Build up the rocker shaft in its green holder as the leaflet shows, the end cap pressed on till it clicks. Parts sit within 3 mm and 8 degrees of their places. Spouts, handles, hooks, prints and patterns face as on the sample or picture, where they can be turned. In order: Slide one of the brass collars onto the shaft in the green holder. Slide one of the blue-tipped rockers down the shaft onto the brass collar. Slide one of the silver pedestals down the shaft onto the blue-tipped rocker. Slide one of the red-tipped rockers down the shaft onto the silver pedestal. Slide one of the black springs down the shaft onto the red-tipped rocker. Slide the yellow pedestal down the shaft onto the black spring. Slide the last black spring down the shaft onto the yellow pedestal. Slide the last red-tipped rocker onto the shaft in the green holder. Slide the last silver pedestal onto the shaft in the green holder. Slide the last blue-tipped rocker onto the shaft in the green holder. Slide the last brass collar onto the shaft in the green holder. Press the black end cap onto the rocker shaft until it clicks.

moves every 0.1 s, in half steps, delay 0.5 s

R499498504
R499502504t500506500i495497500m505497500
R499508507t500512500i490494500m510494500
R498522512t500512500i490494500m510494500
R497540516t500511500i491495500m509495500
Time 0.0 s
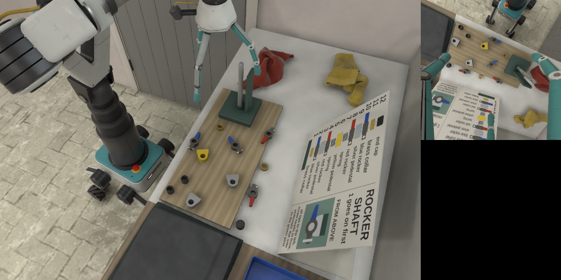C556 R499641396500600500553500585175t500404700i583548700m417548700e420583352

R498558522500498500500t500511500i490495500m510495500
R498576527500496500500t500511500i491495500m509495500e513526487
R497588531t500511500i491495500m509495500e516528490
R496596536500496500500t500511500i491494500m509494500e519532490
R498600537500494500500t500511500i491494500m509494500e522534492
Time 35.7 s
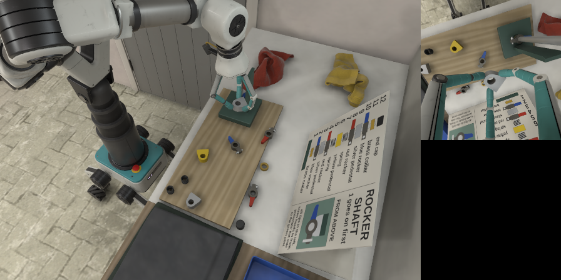C556 R512677404511599501596489525034t500480697i523512698m478510698e425576366

R508484572
R504492545
hold
hold
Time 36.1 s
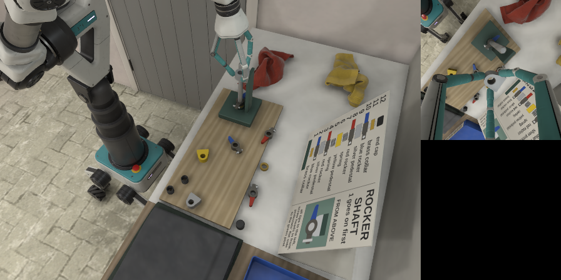C556 R514665423516599494595483475033t500480697i523512698m479511699e425566386

hold
Rm518496495
hold
R499500502
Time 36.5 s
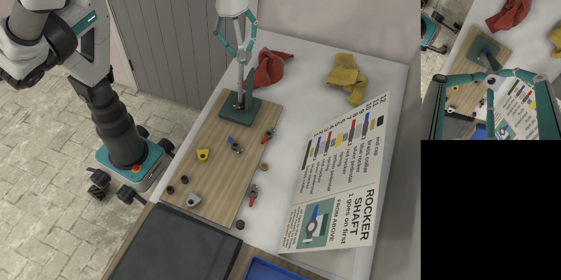C556 R516662435517598493590481460033t500480697i523512698m479511699e428566395

R497508503498502499500
R496518502e511510493
R497526503e516516487
R497528503500502500500e520520480
R499528502
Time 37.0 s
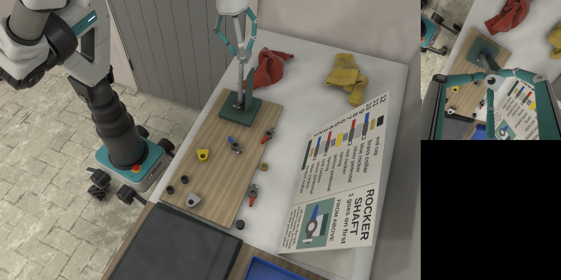C556 R516662436517598493590481460033t500480697i523512698m479511699e428566395

R499528502t500505499i481495495
R499534504
R499548504498500499500
R497570503497500495500
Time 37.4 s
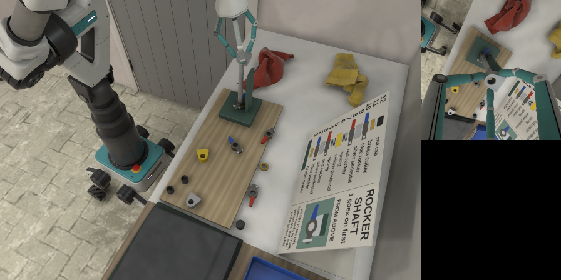C556 R516665436518598492589481459033t500480697i523512698m479511699e429567395

R496588505493500489500m519496495e512506526
R493602505493500484500e513504534
R493608505491500479500e520512529
R493612505491500479500e531528516
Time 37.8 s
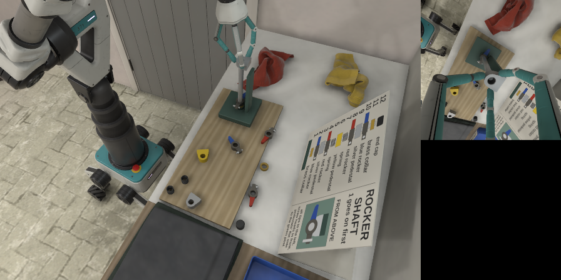C556 R516670436517598492589481459034t500480698i523512699m479511699e431569393

R493614505491500482500e544546498
R493614505495500488500e555564481
R496610505t500504499e561580465
R497588503e552574460
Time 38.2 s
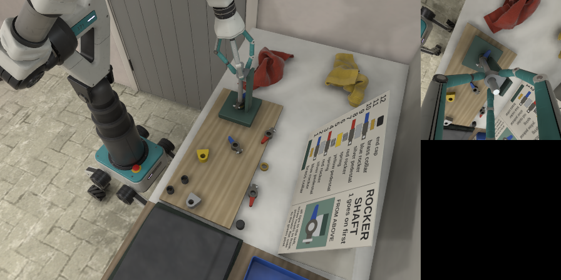C556 R516683436522597489588475459034t500480698i523512699m479511699e433570396

R497560503e538562464
R497534503i480495494e524544468
R497516503t500503499i485496496m514496496e516534472
Rt500501500i495498499m505498499
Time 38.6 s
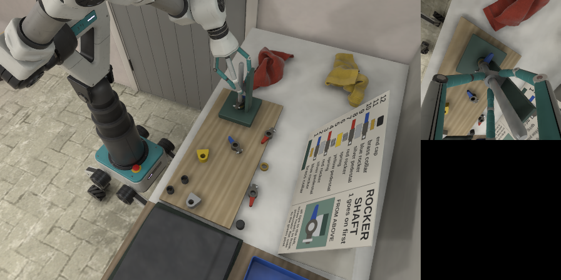C556 R516700436531594485585466460034t500481697i523512699m479512699e438575397

Rt500499500i501500500m499500500
R500500503t500498500i501500500
Rt500497500i501501500m499501500
Rt500497500i502501500m498502500
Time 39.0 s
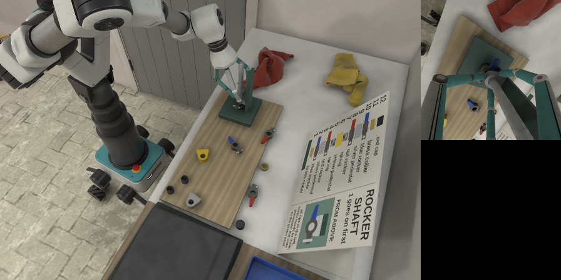C556 R515709436531594485585465460034t500481697i523513699m479512699e445585392

Rt500493501i505503500m495504500
Rt500491501i505504500m495504500
Rt500492501i502502500
Rt500495501i500501500
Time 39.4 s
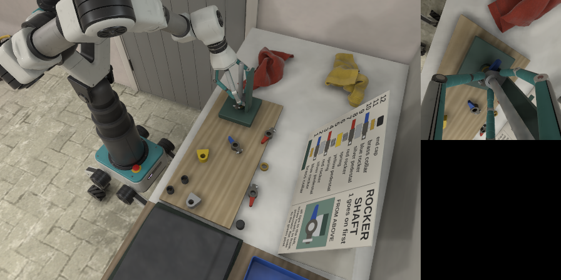C556 R515710436531594485585465460037t500480697i525513699m477512699e446587389

Rt500497501
hold
hold
R495490503
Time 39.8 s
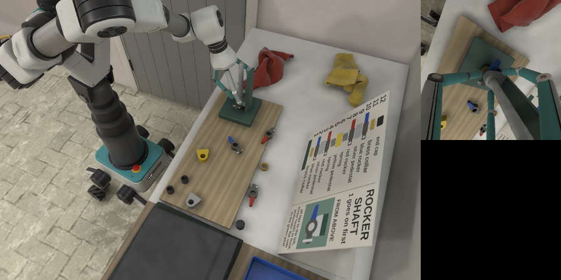C556 R516710436532594485585465460051t500471698i530516699m472516699e446587389

R486480507
R465476517
R443478528
R430486528
R426492519502502501500t500502500i498499500m502499500e482474500
R431496492505508504500t500504500i496498500m504498500e477476478
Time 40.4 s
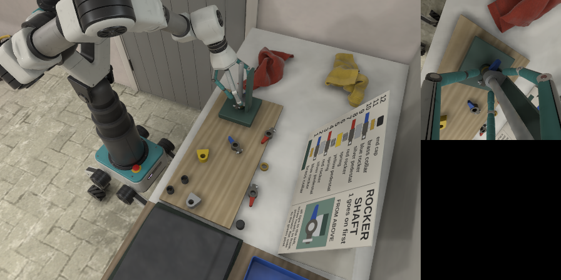C556 R515710436532594485585465461054t500467699i529517699m471517699e446587389

R437498457509514508500t500504500e470482452
R452500418513524513500t500504500i496498500m504498500
R471502385516532516500t500504500i496498500m504498500
R495502366516538518500t500504500i496498500m503498500
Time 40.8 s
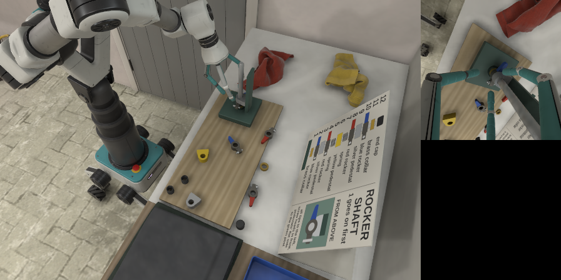C556 R508707440532594485585465461054t500467699i529517699m471517699e443584390

R516504357517540520500t500503499i496498499m504497499
R533504355515538520500t500501500i499500500m501499500e471540400
R543502356515538520500t500503499i496498499m504497499e478546414
R548504358512536520500t500508498i490494497m509494497
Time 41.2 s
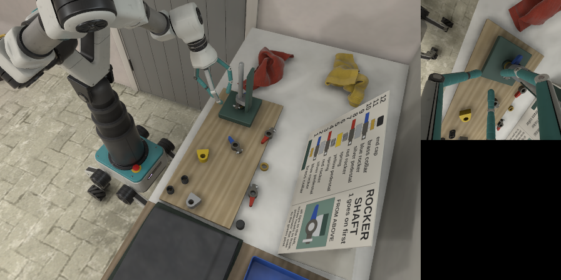C556 R499707433527595487583470453043t500472699i525514699m476514699e439580384

R553502359510536519500t500501500i498499500m502499500
R556504359510536519500t500496502i504502502m496503502
R558506359507536519500
R558508359507536519500e522570471
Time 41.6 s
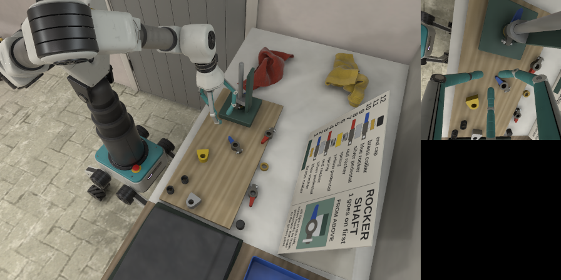C556 R500708412515598492574483435036t500476699i521512699m479512699e434584367

R557510360506536521500e533574486
R559516361505538522500m499500500e544584500
R558524366503536521500e555594512
R549536382503532518500e559598520
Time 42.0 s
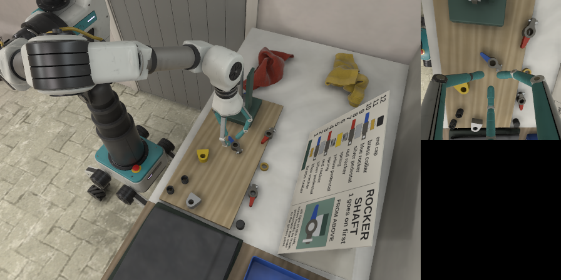C556 R507708390504600496561495421032t500476699i519511699m481511699e432592356

R540544403501524514500
R525546435
R514540465
R504526485497504500500
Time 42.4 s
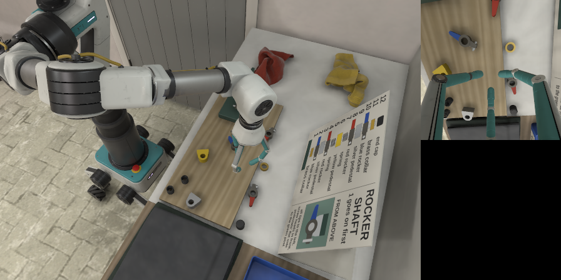C556 R516710369492600501545504411036t500475700i521512700m479512700e436603353

hold
R500504500
hold
hold
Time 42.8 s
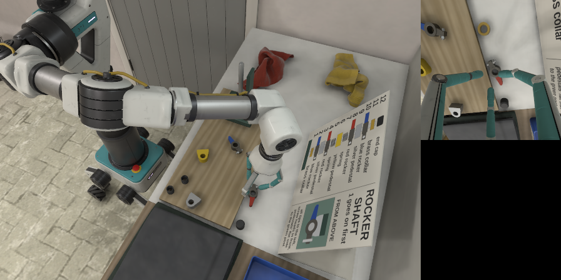C556 R522717354485599504533509406036t500475700i521512700m479512700e443617356

hold
R499510504
R501524506
R499536507
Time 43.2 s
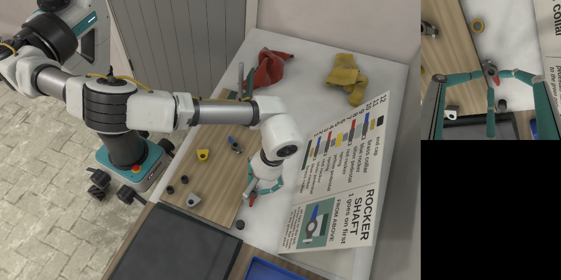C556 R522720353485599503532508405036t500475700i521512700m479512700e445620356

R501538506
R499532504
R497522503t500501500m501500500
R496512505
R496504507
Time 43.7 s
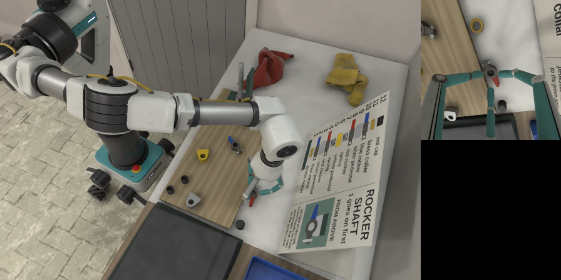C556 R522721353485599503532508405036t500475700i521512700m479512700e445621356

R495500509
R495500509t500499500
R495498509
hold
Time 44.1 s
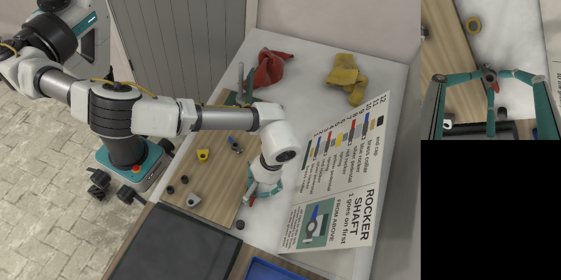C556 R522727354485599503532508405036t500475700i521512700m479512700e446624356

R498498506t500496501
Rt500500501i497498500m503498500
Rt500503501i495497500m505497500
hold
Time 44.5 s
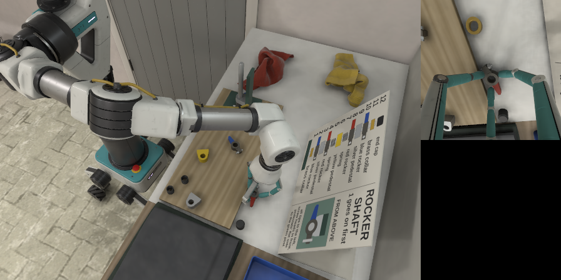C556 R522728354485599503532508405034t500479699i521512700m479512700e446624356

Rt500498500i500500499m505497500
Rt500503499i494496498m504498499
Rt500507498i488492496m509496497
R497498503t500512496i483489494m512494495
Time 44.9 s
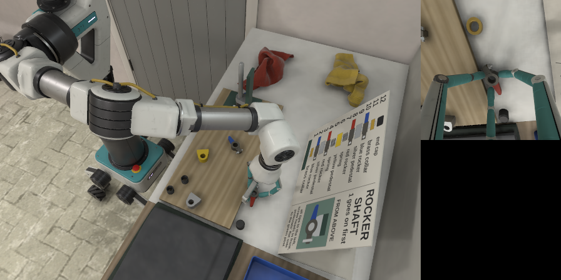C556 R522728354485599503532508405031t500480699i520512700m481511700e445624356

Rt500509497i486491495m510496496
Rt500507498i489492496m507498497
Ri490492497
Ri489491497m508498498
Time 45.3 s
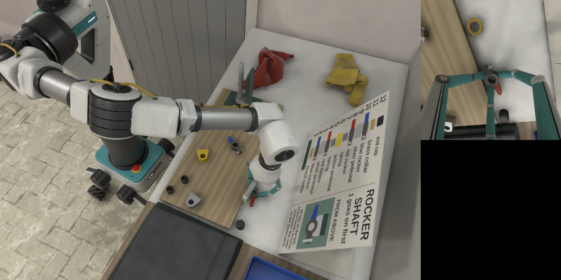C556 R522728355485599503532508405027t500481699i520512700m484508700e446624356

hold
hold
R499484502e504494508
R499466504
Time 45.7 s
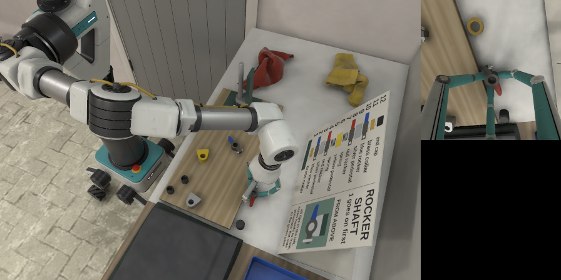C556 R522728355485599503532508405025t500483699i519512699m485508699e445624356

R500440513500492500500
R497418526501482498500
R496404546504458495500i487490495
R494400560506436492500t500508498i486489494m509496497e478440492
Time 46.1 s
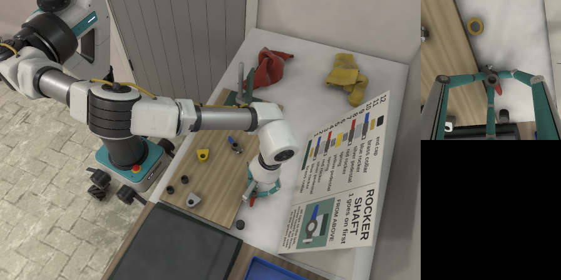C556 R522728355485599503532508405025t500483699i519511700m485508699e445624356

R492404575509416489500t500509498i484489494m510496497e476444491
R491412579509404489500t500510497i484489494m511496496e472448493
R492418584509398489500i485489494e477458494
R492424587506396490500e481464497
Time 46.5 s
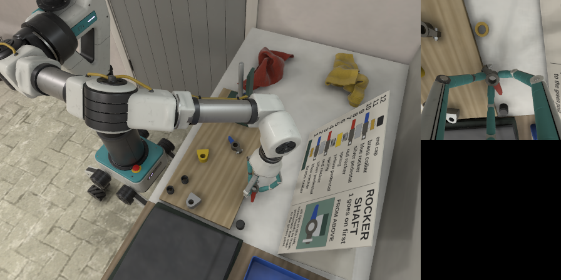C556 R522720356485599503536508407025t500483699i520511700m485509699e445619356

R492424590505396491500e484470500
R492426590503394490500e489470504
R492426590502394491500e492474506
R491428592501394490500e491472508
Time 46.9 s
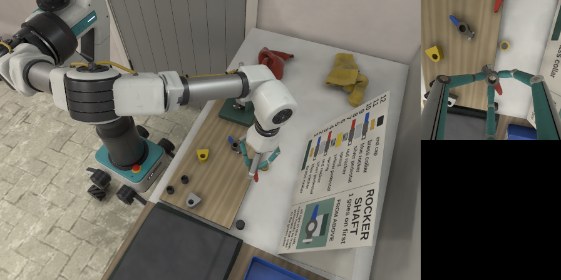C556 R521706366490599501572508431024t500483699i519511700m486509699e440610355

R491428594499394492500
R491428594496394492500t501509497m509495497
R491430594496394492500e502480517
R491430594495396493500
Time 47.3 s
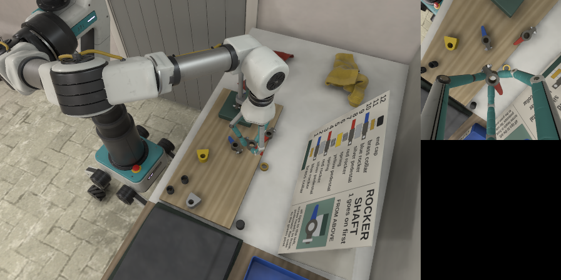C556 R521695379495600500598505479024t500483699i520511700m486509699e437604354

R491430594492396494500
R491432594492396494500
R492436597490394494500e511484530
R490438596488394495500e514486533
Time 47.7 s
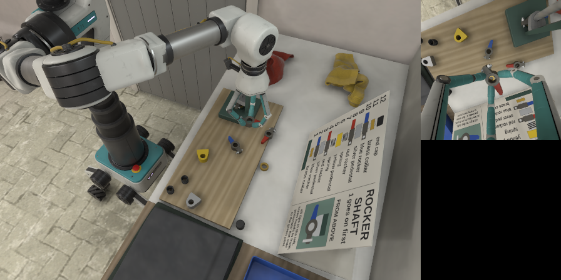C556 R520684393501600497594500533024t500483699i520511700m486509699e436599356

R490440599487396494500e515482538
R488446605485400496500e518484544
R488456608487416497500t501509497i484490494m508496497
R488468608491436498500
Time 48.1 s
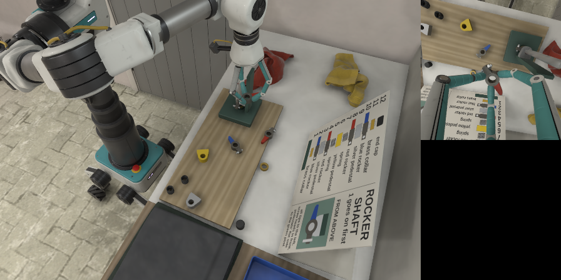C556 R519674407506600496563499578024t500483699i520511700m486508699e437596359

R491480592494460498500
R493490570
R495494543
R496496523
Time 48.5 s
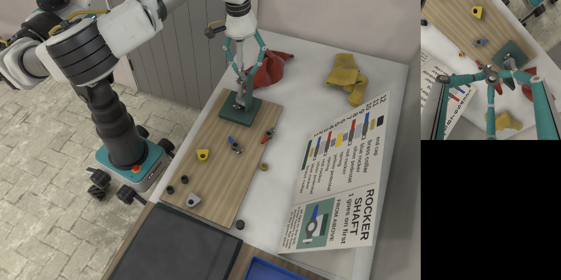C556 R518666421512599494514504599024t500483699i520511700m486508699e439593365

hold
Rt501509498i485488494m509497498
hold
hold
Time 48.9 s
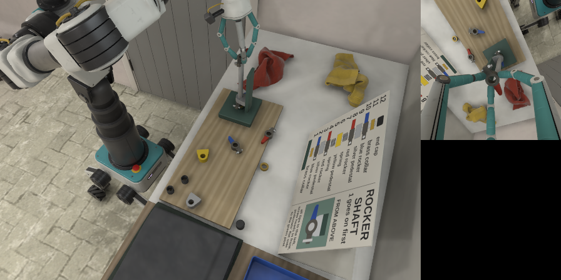C556 R517663434514599493492508599024t500483698i519511700m485508699e442592372

R500508503502500504500
R503520503502502507500
R503528503
R503528503
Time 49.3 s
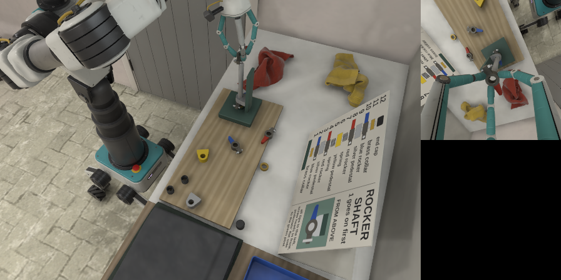C556 R517663436515599494491508599024t500483699i519511700m485509699e443592374

R500526503502500501500e505512497
R499526502e504510495
R499536502e505514494
R499548502498500499500e508520494
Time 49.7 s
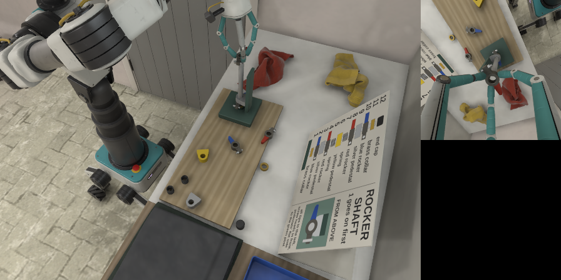C556 R517664436513599494492507599024t500483699i519511700m486509699e444593374

R496564505496500492500e509522492
R495578506493500486500e506520490
R492588506491500479500e505516491
R492592506489500475500
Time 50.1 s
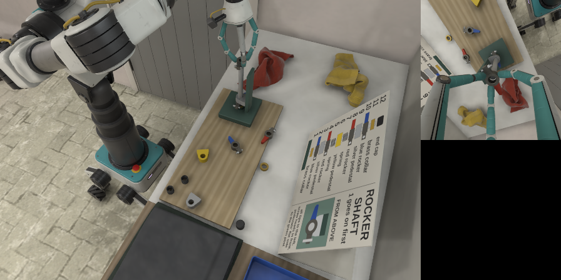C556 R517669436511599495492506599024t500483699i519511700m486509699e445595374

R491596508488500474500
R491596508488500474500
R492598506490500478500
R495594506493498484500
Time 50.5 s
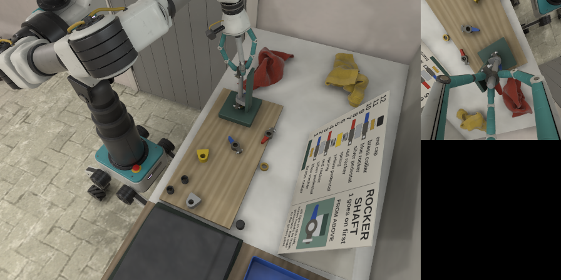C556 R517679436515599493492508599024t500483699i520511700m486509699e446597372

R496576505
R497552503t501510497m510499497e512522505
R499532504
R500518503t501508498i489491497m507499498
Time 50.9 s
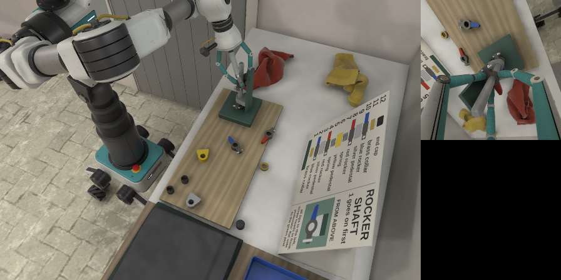C556 R517693436528595487494516599025t500483699i519511699m485508699e447600372

Rt500503499i496497499m502500499
Rt500499500i501500500m500501500
Rt500499500i501501501m499501500
Rt500499500i502501501m499502500
